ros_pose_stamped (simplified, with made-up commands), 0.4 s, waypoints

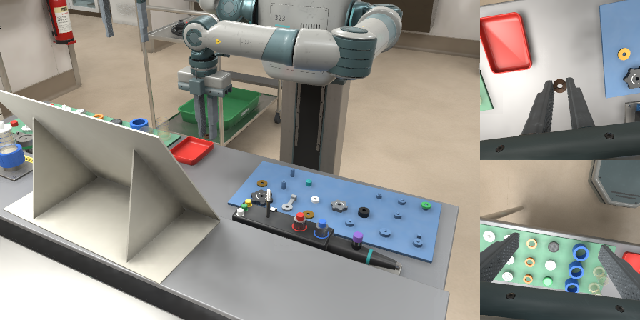R 344 -496 1131, 0 0 -100, 0 100 0, 128. L 567 -78 981, 0 1 -100, 2 100 1, 21. Base. Camera 1447 462 1520, -76 -39 -52, -45 89 -1
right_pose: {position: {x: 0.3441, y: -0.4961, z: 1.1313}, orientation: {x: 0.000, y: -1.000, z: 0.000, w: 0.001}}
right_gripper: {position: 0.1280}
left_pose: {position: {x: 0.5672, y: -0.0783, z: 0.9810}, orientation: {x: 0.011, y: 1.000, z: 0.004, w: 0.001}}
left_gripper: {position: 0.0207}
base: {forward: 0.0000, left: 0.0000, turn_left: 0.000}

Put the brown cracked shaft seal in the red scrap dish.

right_pose: {position: {x: 0.3442, y: -0.4959, z: 1.1307}, orientation: {x: 0.000, y: -1.000, z: 0.000, w: 0.000}}
left_pose: {position: {x: 0.5049, y: -0.1678, z: 0.9459}, orientation: {x: 0.011, y: 1.000, z: 0.001, w: 0.001}}
left_gripper: {position: 0.0000}
base: {forward: -0.0001, left: 0.0001, turn_left: 0.000}
